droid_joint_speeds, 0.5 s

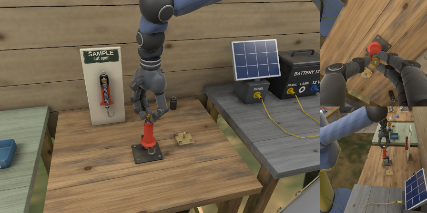R joints 117 16 -108 113 -70 19 163, 641 54 212, 1 0 -100, 92 39 1, 13, tips 0 -19 176, 15 18 179, -15 16 178. Torso joints 630. Base. Camera 60 318 678, 74 -38 -56, -44 -90 3

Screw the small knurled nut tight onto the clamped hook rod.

[0.10, -0.03, -0.14, 0.00, 0.15, 0.07, -1.64, 0.84, 0.000, -0.006, 0.000, 0.000, 0.006, -0.002, 0.000, 0.014, 0.000, 0.000, 0.000, 0.000, 0.000]
